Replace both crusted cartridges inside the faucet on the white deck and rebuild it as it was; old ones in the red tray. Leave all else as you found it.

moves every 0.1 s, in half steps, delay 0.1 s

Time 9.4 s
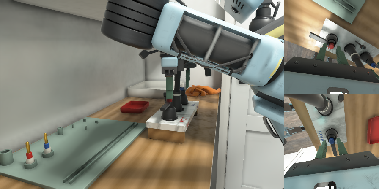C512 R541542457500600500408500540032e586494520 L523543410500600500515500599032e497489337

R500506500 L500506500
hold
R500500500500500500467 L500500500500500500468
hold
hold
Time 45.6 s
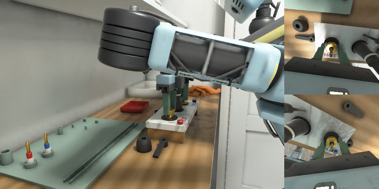C512 R542554457500600500494500600042e585496520 L523554410500600500566500575042e494499339

R500500500502606501500 L500502500498606499500
R500500500502606501500 L500500500498606499500
R501500498500606500500e505482496 L501500498498606499500e496512502
R500500500500596500484 L500500500500596500484
R500500500499542502500 L500500500500542500500
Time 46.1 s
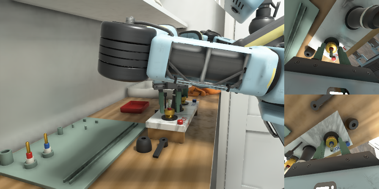C512 R542554457500600500578500563040e586490519 L523554410500600500599500489036e494503339

R500500500500480500500 L500500500500480500500
R500500500500430500500e498510503 L502500501500430500500e503486499
R500500500500406500500 L502500501500406500500
R500500500498396499500 L502500501502396501500
R500498500498394499500e497518505 L502500501502392501490e506480499
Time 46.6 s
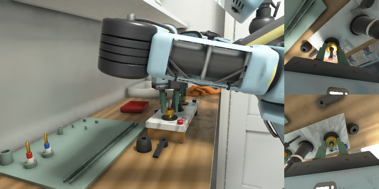C512 R542554457500600500530500595034e586494520 L523554410500600500589500546034e494501339

R498498499498394499500 L502500501502394501500
R498498499497392501500e498516503 L502500501502394501500
R498498499497392501500 L502500501502394501500
R498498499497392501500 L502500501503392499500e506480499
R499498497497392501500 L502500501503392499500
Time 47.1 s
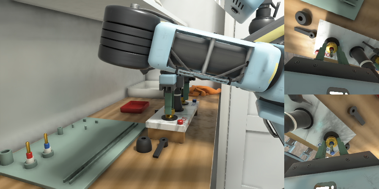C512 R542554458500600501437500577034e585498521 L523554410499600499510501599034e495496339

R499498497498404499510e498514503 L502500501503404499510
R499500497498460499508 L502500501503460499508
R499500497500520500500 L502500501503520499500
R500500500500568500500e506486499 L500500500500568500500e497506498
R500500500499594502500 L500500500498594499500
